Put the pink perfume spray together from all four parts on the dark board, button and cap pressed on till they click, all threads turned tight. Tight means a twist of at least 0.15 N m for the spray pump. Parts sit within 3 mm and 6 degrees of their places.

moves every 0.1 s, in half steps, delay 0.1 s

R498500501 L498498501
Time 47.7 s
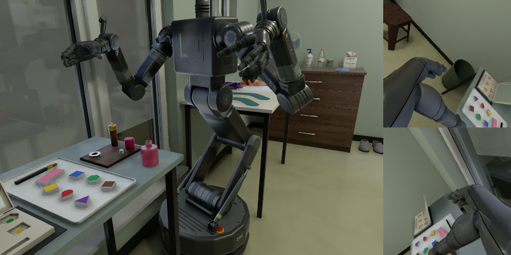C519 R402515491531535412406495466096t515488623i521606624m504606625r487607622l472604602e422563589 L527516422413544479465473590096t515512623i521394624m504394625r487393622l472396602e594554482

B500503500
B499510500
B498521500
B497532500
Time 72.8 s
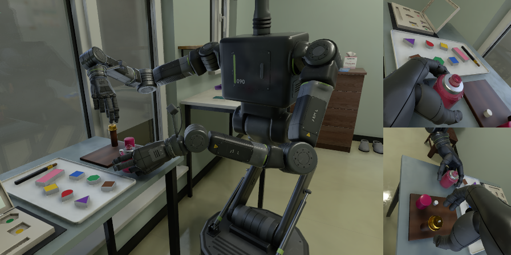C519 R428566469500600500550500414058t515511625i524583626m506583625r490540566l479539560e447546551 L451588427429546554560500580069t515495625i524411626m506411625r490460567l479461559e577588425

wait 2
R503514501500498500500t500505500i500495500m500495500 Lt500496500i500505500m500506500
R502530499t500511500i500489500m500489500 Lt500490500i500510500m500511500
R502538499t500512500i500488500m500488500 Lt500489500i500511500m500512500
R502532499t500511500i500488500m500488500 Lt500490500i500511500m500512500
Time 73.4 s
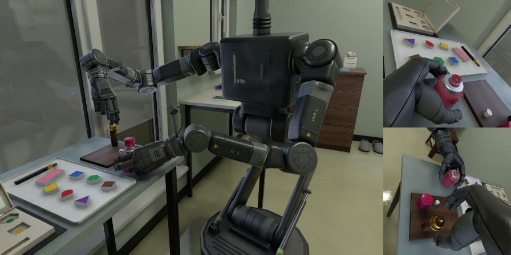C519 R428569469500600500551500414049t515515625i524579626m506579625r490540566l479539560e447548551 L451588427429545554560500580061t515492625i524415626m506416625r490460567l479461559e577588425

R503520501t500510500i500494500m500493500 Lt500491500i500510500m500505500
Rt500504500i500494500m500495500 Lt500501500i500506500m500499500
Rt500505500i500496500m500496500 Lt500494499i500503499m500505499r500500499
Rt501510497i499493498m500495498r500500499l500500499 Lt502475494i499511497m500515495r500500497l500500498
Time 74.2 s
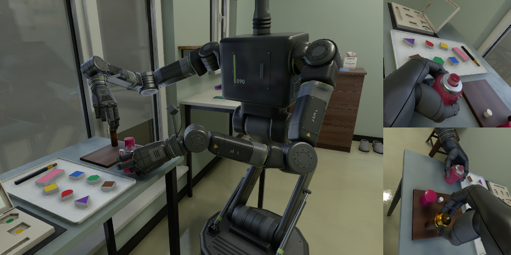C519 R428574469500600500551500414021t515530624i523565625m506566625r490540563l479539557e448549552 L451588427429545554560500580037t517480624i524430624m506426624r490460563l479461557e577588425

Rt502516495l501500498 Lt501458483i498521494m499525492l500500498
R503494501t502514496i498491498m500490497r500500497l500500498 Lt500463486i499518495m500522493r500499497l500500498
R503482501t502513496i498492498m500491497r500500497l500500498 Lt499468490i499515496m501518494l500500498
R503464501t501512497i499493499m500492497l500500498 Lt498474493i498510498m501515496r500499497l500499498
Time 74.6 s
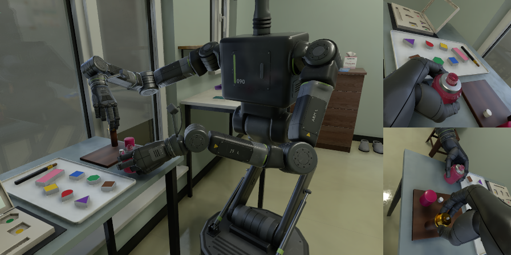C519 R428573469500600500551500414020t515530624i524564625m506565625r490540561l479540555e448549552 L451587428429545554560500580036t517480624i524431625m505427625r490460560l479460554e577588425

R502440499t501510497i499494498m500494497r500501497l500501498 Lt498479496i499508499m500513497r500499497l500499498
R504422495500498500500t501508498i499495499m500495498l500501498 Lt498483497i499506499m500511498
R513416480500490500500t501506499i499496499m500496498 Lt499486498i499505499m500510498r500499498l500499499
R526426460500478500500i499497499r499502499l500501499 Lt500487498i499504499m499509498r499499499l500499499
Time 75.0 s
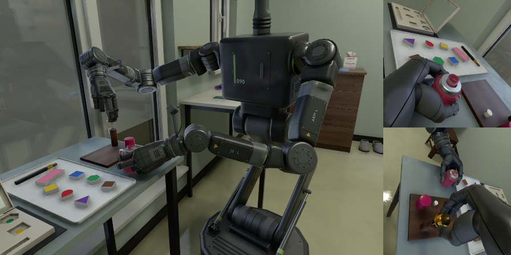C519 R428564469500600500551500414021t515529624i524564625m506565625r491541557l479540552e447546549 L451588428429546554560500580037t515481624i524431625m507426625r490458557l478459552e577588425

R542448436501458502500 Lt500485497m499510497
R552468417501440502500t500506499i500497499m500497499e492466389 Lt501480495i499507498m499512496
R557482410500428500500r500500501l500500501e495450387 Lt502475494i499509498m500514495
R557488410500426500500t500507498e501436390 Lt502473493i499510497m500516495
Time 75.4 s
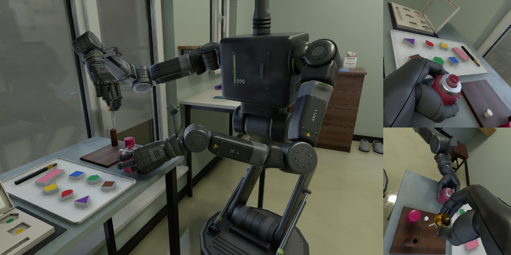C519 R435553458500600500572500430022t515528624i523564625m506565625r490542556l478541551e444541532 L451588427429546554560500580037t514481624i523431625m506427626r490457556l478458551e577588425

R557494410500426500500m500496498e513432385 Lt502471492i499511497m499516494
R557496410500430500500e526428380
R555500411500432500500e540430376
R550504419498436501500t501510498i499495499m500494498r500501499l501500499e552440377 Lt502472493i499510498
